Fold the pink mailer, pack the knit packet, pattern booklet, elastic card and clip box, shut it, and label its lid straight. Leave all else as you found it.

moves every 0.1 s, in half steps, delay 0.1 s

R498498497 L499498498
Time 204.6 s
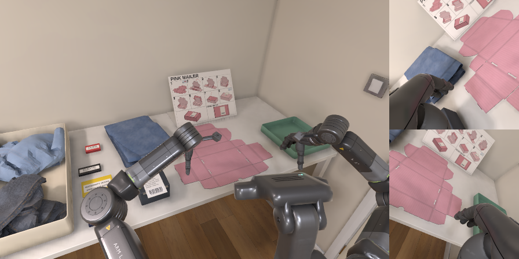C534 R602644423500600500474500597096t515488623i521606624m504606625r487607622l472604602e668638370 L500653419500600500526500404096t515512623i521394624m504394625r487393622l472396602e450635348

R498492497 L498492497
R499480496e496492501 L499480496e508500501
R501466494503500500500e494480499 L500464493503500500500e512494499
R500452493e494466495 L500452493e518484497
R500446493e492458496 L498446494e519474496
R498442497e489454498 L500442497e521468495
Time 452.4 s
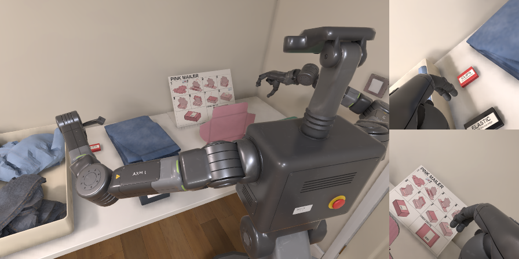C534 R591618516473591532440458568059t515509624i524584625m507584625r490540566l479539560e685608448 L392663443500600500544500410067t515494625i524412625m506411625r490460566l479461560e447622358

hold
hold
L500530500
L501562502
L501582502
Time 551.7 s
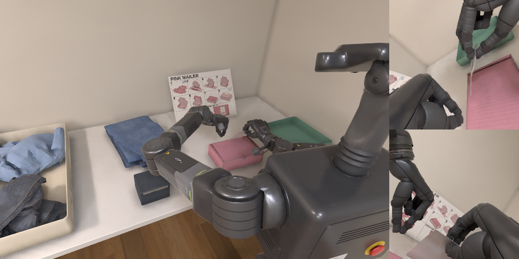C534 R569652475469564570475423559000t515540624i523551625m506551625r490543556l478541551e669637421 L542663481518597518430526433000t515460625i517449626m506456569r490459561l478460555e482621388

Lt500496498
Li500504499r500500499
hold
R500506497502500499500 L507500503498500501500
R500524497506500498500 L516504513495500503500
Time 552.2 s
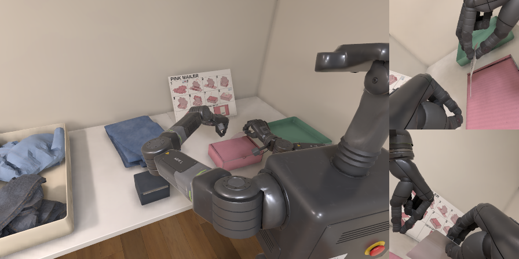C534 R569652475469564570475423559000t515540624i523551625m506551625r490543556l478541551e669637421 L542663481518597518430526433000t515460624i517449626m506456569r490459560l478460555e482620388

R500540497510500497500 L527508520495500506500
R502546499513500498500 L529510524495500506500e542486532
R502544496512500499500 L529508524495498506500t501497499
R503542493512502499500e492520489 L527506525495498506500
R504542488511502502500e494520487 L522506517
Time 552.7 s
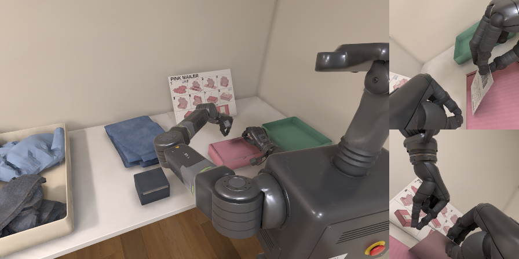C534 R569662475470558575473419552000t515540624i523551625m506551625r490543556l478541551e669642418 L548665486514598513429519432000t515461624i517449625m506456569r490459560l478460555e490618394

R506542484510500503500 L511502509
R506542481510500503500
R506540481511500505500 Li501503499
R504532485510500503500
R501518492
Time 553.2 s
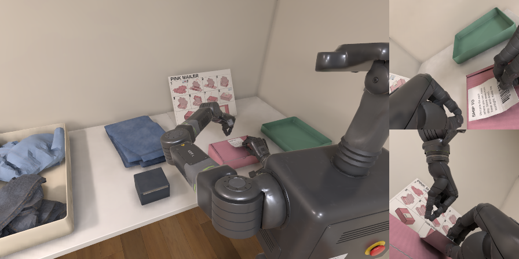C534 R571672472469551580476414545000t515540624i523551625m506551625r490543556l478541551e668647414 L550666488513598512429518432000t515461624i517449625m506456569r490459560l478460555e495618397

hold
hold
hold
hold
hold
R499494498
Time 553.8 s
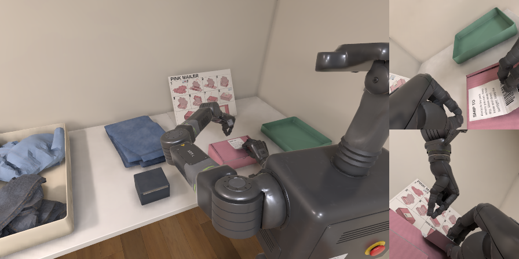C534 R571673471469550581476413544000t515540624i523551625m506551625r490543556l478541551e667649412 L550666488513598512429518432000t515461624i518449625m506456569r490459560l478460555e495618397

hold
L498496497
hold
hold
hold
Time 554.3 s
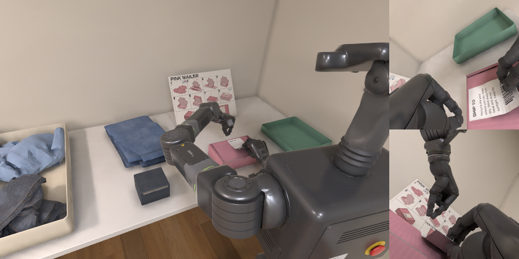C534 R571673471469550581476413544000t515540624i523551625m506551625r490543556l478541551e667649413 L550666488513598512429518432000t515461624i518449625m506456569r490459560l478460555e494618397

R501498492 L521510502
R505498487 L542522504
R504498488 L560532504
R503498493501498502500 L555530505
L537528503
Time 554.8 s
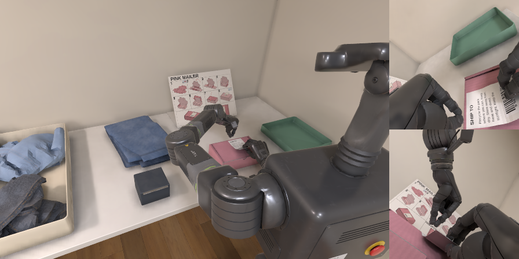C534 R571673470469550581476413544000t515540624i523551625m506551625r490543556l478541551e668649412 L557670489513598512429518432000t515461624i518449625m506456569r490459560l478460555e500619398

L514526500
L500524497500500500500
L498522497
L499514498
Lt500494497i501507497
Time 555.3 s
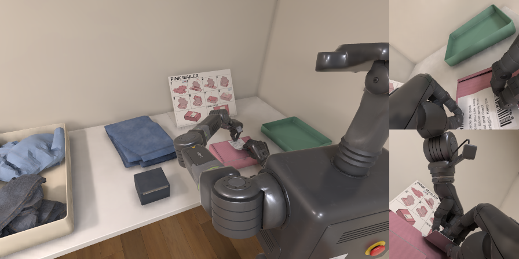C534 R571673470468549581476413543000t514540624i523551625m506551625r490543556l478541551e668649412 L561675490513598512429518432000t515460624i518449626m506456569r490459560l478460555e505622399

L500514497t501491496i502511496m500500498r500499498l500500499
Lt500491496m500500497l500499498
Li501509496m500500497r500499497
Lt500493497m500500497l501499498
Lr499499498l500499498
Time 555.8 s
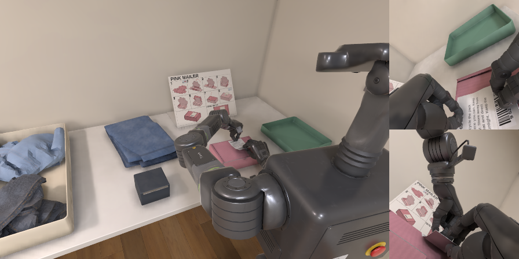C534 R571673470468549581476413543000t514540624i523551625m506551625r490543556l478541551e668649412 L561676490513598512429518432000t515459622i519450625m506456566r490458558l478459553e505623399

Rt500505499i500497499m500498499 Li501508496m500499498
Rt499500500i500499500m500499500 Li501508497
Rt500499500i500501500m500501500 Lt500494497m500499499r500499499
Rt500498500i500502500m500502500 Li500507497
R500498500t500498500i500503500m500503500
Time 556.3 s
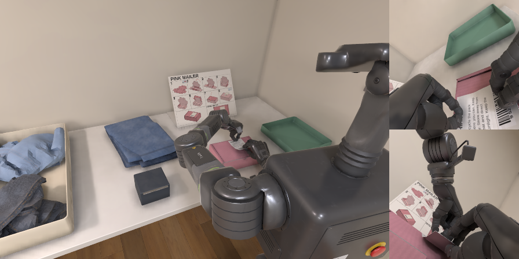C534 R571673469468549581476413543000t514538624i523552625m506551626r490543556l478541551e668649412 L561676490513598512429518432000t515458622i520449625m506455563r490457556l478458551e505623399

Rt500497500i500504500m500504500 Li499508497
Rt501490500i500509500m500511500r500498503l500499503 Lt500493499
Rt501486500i500511501m500512500r500499503 Lt500492499i499509497
Rt501487499i501509501m500510500r500498506l501498506 Li500510496
Rt500490499i501505500 Lt501491498
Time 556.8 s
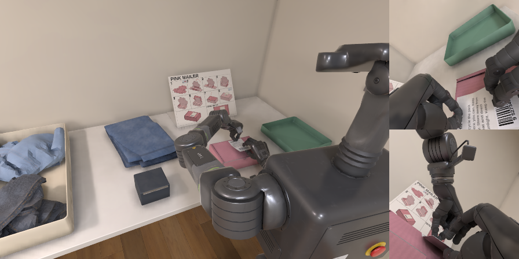C534 R571673470468549581476413543017t515529624i523561625m506562625r490542558l478541553e668649412 L561676490513598512429518432000t515459622i519449625m506455563r490457556l478458551e505623399

Rt500494499l500500503
Ri500501500r500500502l500500502
Rt500496500r500500502 L499512498i500511496
Rt500497501r500500502 Lt501491498
Rt500498501r500500502l501500501 Li501512495
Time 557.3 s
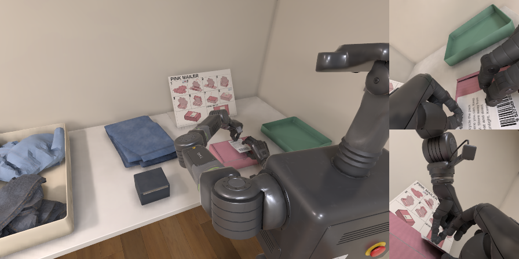C534 R571672470468549581477413543028t515523623i524566625m506566625r490541564l478539558e668649412 L561676490513598512429518432000t515458623i517449626m506455563r490457556l478458551e505623399

Rt500499501l501500501 Lt501491497
R501498492 Li502511496
R504490482t499500501r500499501 Lt501492497i502511496
R511480467 Lt501492497i502511496
R517470458t500502500e525490494 Lt501493497i502511496
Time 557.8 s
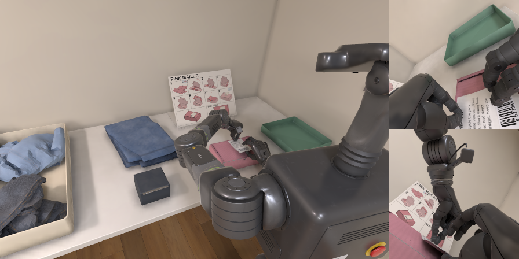C534 R572672468468549581476413543029t515522625i524566625m506566625r490540566l479539559e669649412 L561676490513598512429518432000t515457623i518448626m506455563r490457556l478458551e505623399

R515472462t500504500 Lt501494497
R508484477t500504500 Li500510496
Rt500503500
Lt501494497i500509496
Lt500495497
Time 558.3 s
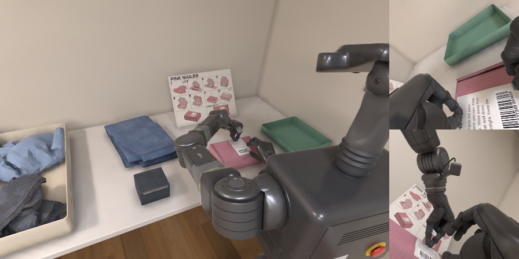C534 R575668462468549581476413543024t515527625i524566625m506566625r490540566l479539559e673647410 L561676490513598512429518432000t515458622i519449626m506455563r490457556l478458551e505623399

Li500508496
R498498501 Lt501494498i500509497
Lt501493498
R497500502 Li500509496
R498500501 Lt501492499i499510496
hold
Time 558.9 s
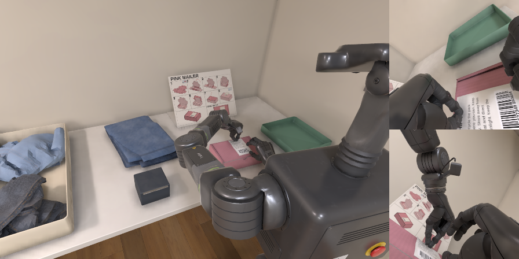C534 R574668462468549581476413543024t515527625i524566625m506566625r490540566l479539559e673647410 L561676490513598512429518432000t515458621i520450625m506455563r490457556l478458551e505623399

Lt501492498
Lt501492498i500512496
R501500502497502500500 Lt502492498i501512495
R506498513487502495500
R515496524474502491500 Lt502490497i501512495
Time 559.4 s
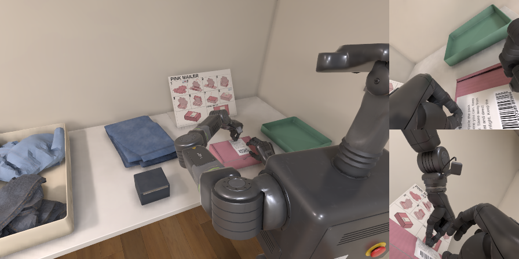C534 R574668462468549581477413544024t515527625i524566625m506566625r490540566l479539559e673647411 L562676490513598512429518432000t514458623i517449625m506455563r490457556l478458551e505623399

R519496531466502490500 Lt502491498i500510496
R519496531463502489500 Lt502492498i501509497
R519498531463502489500e515456524 Lt502495498i502505498r500500501
R519496533463504489500 Lt502492497i503511496
R520500535463504489500 Lt502493497i502511496r500501500
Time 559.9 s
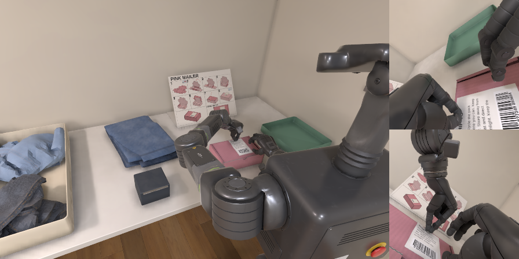C534 R579668468474571566471429565024t515527625i524566625m506566625r490540566l479539559e677640414 L562676490513598512429518432000t514458623i518449626m506455563r490457556l478458551e505623400

R520504535466502490500 Lt501494497i500508496r500500499
R517514537474502491500 Li499507497
R512522538484502494500 Li500508497
R504530527 Li501507497
R501530512 L497510495t501494497
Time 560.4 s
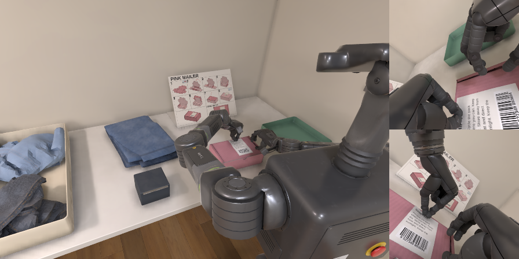C534 R584671476482586547468449580024t515527625i524566625m506566625r490540566l479539559e678632419 L562676490513598512429518432000t514459622i519451625m506455563r490457556l478458551e506623400

R498520501 L503510480i500506497
R500508500500500500500 L512510465500502500500i500505497
L517508451t502495498e462500488
L517506448500504500500i500504498
Rt500497501 L516506447498504501500t505496500
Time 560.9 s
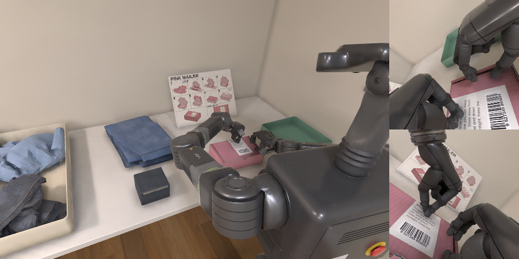C534 R584675478482587546468450581022t515529624i524566625m506566625r490540566l479539559e677634418 L564676486513598513429518432000t510456620i521454624m506455563r490457556l478458551e501623398

L519506447t505495500i499504498
Rt500496501 L519506447t505495500i499504498
L517504448500504500500
L519502450t506495499i499504498
Rt500495501 L518502453t506494499
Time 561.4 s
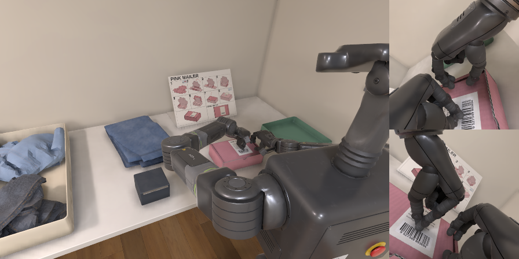C534 R584675478482587546468450581022t515529624i524566625m506566625r490540566l479539559e677634418 L568677474512598512427518434000t509455621i520456623m506455563r490457556l478458551e494623395

L511502467497502500500i499504498
L503502483i500504498
Rt500494501
Lt507495500i501503499
Lt506502502i499496502
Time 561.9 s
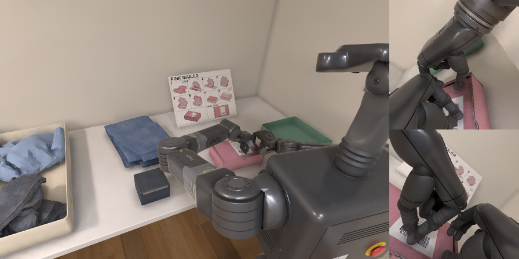C534 R584675478482587546468450581022t515529624i524566625m506566625r490540566l479539559e677634418 L571677468513599512426517435000t509455621i519456623m506455563r490457556l478458551e491623393

Rt500494501 Lt506503502m500501502r500501502l501501502
Lt505505502i499495502m500501505r500502504l501502504
Rt500493501 Lm500501507r500502506l501502505
L499502498500500500500t505505501r500501505
Lt505503501i501500500
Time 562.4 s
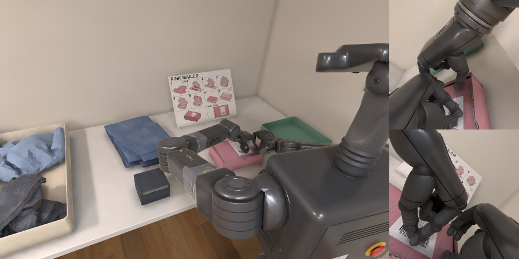C534 R584674478482587546468450581023t515528624i524566625m506566625r490540566l479539559e677634418 L571677468513599511426517435000t509455622i519452625m506456569r490459561l479460555e491623393

R500492497500498500500t499488500i500505500m500505500e505488504 L495486496t505505501i501498501r500500501
R506460498500496500500t499480500i500511500m500510500 L487454495t504515503i499487503m500500502r500500501l500500501
R517434500500488500500t499477499i500512500m500512500 L466430490502496499500t504527502i500473503m500500503r500500502l500501502e461462491
R536426502502474499500t500491500 L436430482503492498500t502528501i498472501m500500504l500501503e436462472
R550436501500464500500t501502500i500504500 L408446474505488497500t501519500i497477499r500500502l500500502e420472453
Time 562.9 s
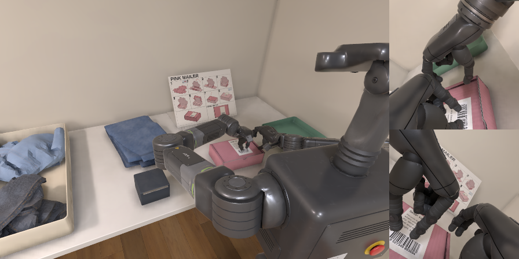C534 R586667479479587545464451579053t514508624i524577626m506577625r490540566l479539559e680629419 L567669467513598512427518434012t513473624i519436628m506456572r490459564l478461558e488619393

R558444503500460500500t501507500 L397458472504488495500i497489498e418480440
R557450504500460500500 L394462472504488495500t501502500r500501501
R556452507500460500500 L395462474504488495500l501500500
R547460504501466502500t500501500 L395464474504488495500
R527472503501480502500 L395462474504488495500t501499501i499501500
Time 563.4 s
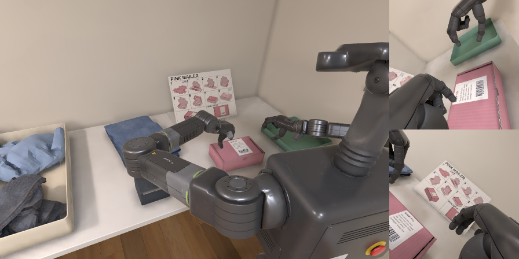C534 R599655480467587536440451563050t515514624i524579626m506579625r490540566l479539559e696611412 L543659461515597518435523427033t514486624i516420626m506456574r490460566l479461559e470614378

L412468476505490497500
L449482487
L484494494t501500500
hold
hold
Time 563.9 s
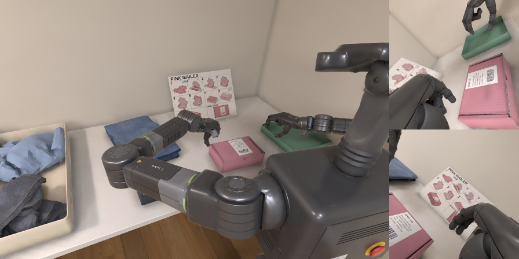C534 R601653480464587534437450559050t515514624i524579626m506579625r490540566l479539559e699606410 L529654457516596521440526425032t515486624i515421626m506456574r490460566l479461559e461612367

R500498497
hold
R499496496
R500496493
hold
hold
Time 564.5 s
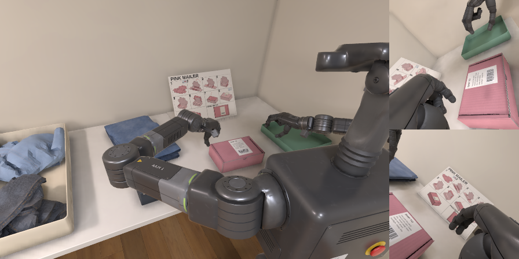C534 R601653480464587534437450559050t515514624i524579626m506579625r490540566l479539559e699606410 L529654458516597521440526425032t515486624i515421626m506456574r490460566l479461559e461612367

hold
hold
hold
hold
hold
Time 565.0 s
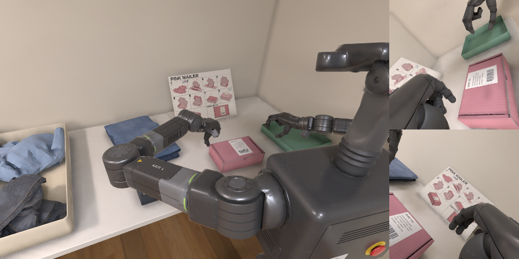C534 R601653480464587534437450559050t515514624i524579626m506579625r490540566l479539559e699606410 L529654458516597521440526425032t515486624i515421626m506456574r490460566l479461559e461612367

hold
hold
hold
hold
hold
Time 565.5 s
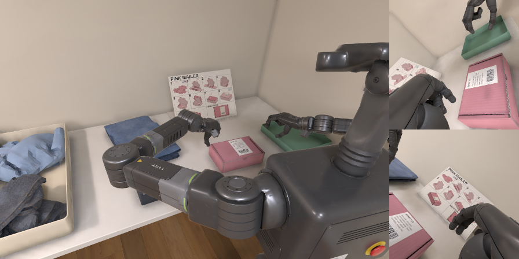C534 R601653480464587534437450559050t515514624i524579626m506579625r490540566l479539559e699606410 L529654458516597521440526425032t515486624i515421626m506456574r490460566l479461559e461612367

done
